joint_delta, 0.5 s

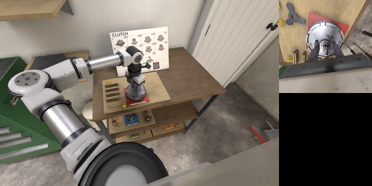R joints -40 101 93 112 81 83 -9, 680 -129 81, 0 0 -100, -89 -46 0, 42. Torso joints 655. Camera 243 -22 582, 61 -18 -77, -29 -96 0

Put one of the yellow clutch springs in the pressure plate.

R456529436525450541595490
